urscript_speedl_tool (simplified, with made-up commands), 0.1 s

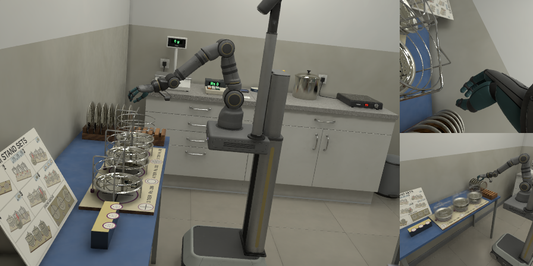R -285 440 1927, -64 77 9, -63 -45 -64, 15, tips 12 25 105, 18 53 105, 3 53 105. Base. Camera 1511, 3 29 96, 99 -10 0

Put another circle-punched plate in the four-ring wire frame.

speedl(in_tool([-0.167, -0.106, 0.072, -0.18, 0.13, 1.10]), a=5)
rq_move(207)
set_thumb([0.000, 0.000, 0.000])
set_index([0.000, 0.000, 0.000])
set_middle([0.000, 0.000, 0.000])
set_base([0.000, 0.000, 0.00])
